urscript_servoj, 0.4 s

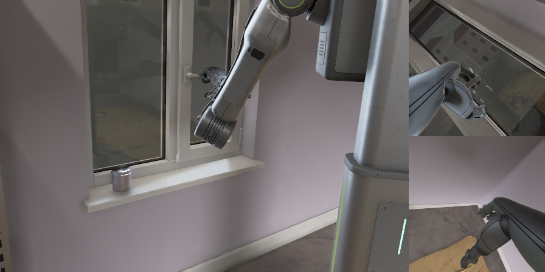R joints 34 53 99 50 -92 17, 687 -492 514, 0 0 -100, 100 0 0, 114, tips 18 -13 147, 25 124 148, 5 125 149, -15 125 145, -33 123 122. L joints 5 26 106 -49 -47 51, 664 563 385, 56 62 -54, -59 -16 -79, 56, tips 18 -20 148, 28 -95 149, 7 -92 149, -12 -49 80, -26 -47 71. Torso joints 785. Camera -957 330 635, 95 14 -28, 15 -99 4
servoj([0.5991, 0.9310, 1.7325, 0.8706, -1.6047, 0.2912]) # right
rq_move(0) # right
set_thumb([0.018, -0.013, 0.147]) # right
set_index([0.025, 0.124, 0.148]) # right
set_middle([0.005, 0.125, 0.149]) # right
set_ring([-0.015, 0.125, 0.145]) # right
set_little([-0.033, 0.123, 0.122]) # right
servoj([0.0868, 0.4514, 1.8418, -0.8520, -0.8178, 0.8960]) # left
rq_move(129) # left
set_thumb([0.018, -0.020, 0.148]) # left
set_index([0.028, -0.095, 0.149]) # left
set_middle([0.007, -0.092, 0.149]) # left
set_ring([-0.012, -0.049, 0.080]) # left
set_little([-0.026, -0.047, 0.071]) # left
set_torso([0.785])

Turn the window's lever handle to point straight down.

servoj([0.6029, 0.9308, 1.7364, 0.8696, -1.6115, 0.2933]) # right
servoj([0.0547, 0.4780, 1.8139, -0.7734, -0.8091, 0.5497]) # left
rq_move(137) # left
set_index([0.028, -0.088, 0.149]) # left
set_middle([0.007, -0.093, 0.149]) # left
set_ring([-0.011, -0.047, 0.077]) # left
set_little([-0.025, -0.047, 0.071]) # left
